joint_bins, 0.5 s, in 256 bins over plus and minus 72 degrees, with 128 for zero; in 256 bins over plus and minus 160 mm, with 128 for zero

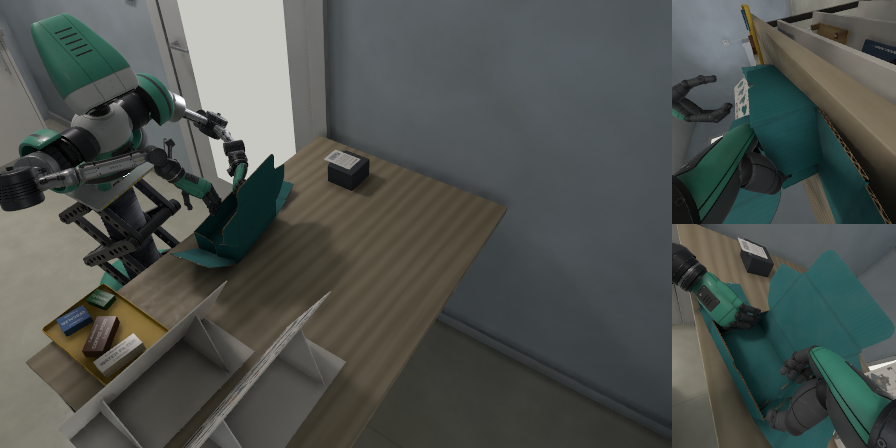R joints 137 46 -114 115 93 -58 40, 498 -81 974, -9 -6 -99, 86 49 -10, 54, tips 15 13 124, 21 81 125, 4 81 125, -13 82 121, -27 84 109. L joints 28 45 -26 121 53 -38 -77, 568 110 875, 90 -6 -43, 7 100 0, 0, tips 17 -43 122, 23 -55 125, 5 -55 125, -12 -50 120, -28 -53 109. Torso joints 179. Base. Camera 1356 -885 1931, -32 65 -69, 90 43 -1

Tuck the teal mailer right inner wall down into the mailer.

122 147 136 120 153 131 63 143 128 128 128 128 128 128 128 128 128 128 128 128 128 128 128 128 128 128 128 128 128 128 0 128 128 128 128 127 129 128 128 128 128 129 128 128 128 128 127 128 128 128
